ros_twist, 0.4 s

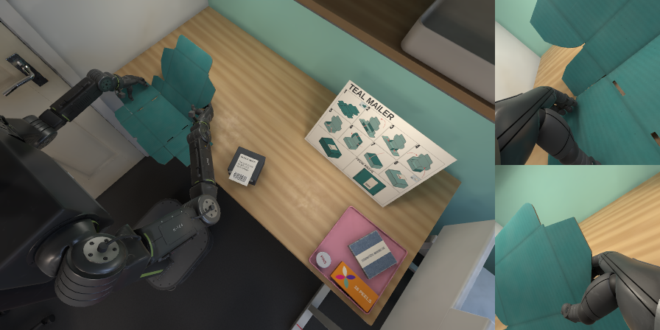R 584 116 901, 18 94 -30, 94 -26 -24, 37, tips 13 18 104, 19 73 105, 3 61 105, -10 62 102, -23 63 92. L 490 434 814, 2 1 -100, -100 -10 -2, 81, tips 11 7 103, 18 -89 104, 3 -87 106, -11 -90 102, -24 -88 86. Base. Camera 270 -404 1736, 27 21 -94, 64 -77 1

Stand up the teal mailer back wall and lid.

right_twist: {linear: {x: 0.000, y: 0.001, z: 0.002}, angular: {x: 0.00, y: 0.01, z: 0.00}}
right_gripper: {position: 0.036}
right_thumb: {thumb_x: 0.000, thumb_y: 0.000, thumb_z: 0.000}
right_index: {index_x: -0.001, index_y: -0.004, index_z: 0.000}
right_middle: {middle_x: 0.000, middle_y: 0.000, middle_z: 0.000}
right_ring: {ring_x: 0.000, ring_y: 0.000, ring_z: 0.000}
right_little: {little_x: 0.000, little_y: 0.000, little_z: 0.000}
left_twist: {linear: {x: 0.000, y: 0.000, z: 0.000}, angular: {x: 0.00, y: 0.00, z: 0.00}}
left_gripper: {position: 0.081}
left_thumb: {thumb_x: 0.003, thumb_y: 0.001, thumb_z: 0.000}
left_index: {index_x: 0.000, index_y: 0.000, index_z: 0.000}
left_middle: {middle_x: 0.000, middle_y: -0.004, middle_z: 0.000}
left_ring: {ring_x: 0.000, ring_y: 0.000, ring_z: 0.000}
left_little: {little_x: 0.000, little_y: 0.000, little_z: 0.000}
cmd_vel: {linear: {x: 0.000, y: 0.000}, angular: {z: 0.000}}
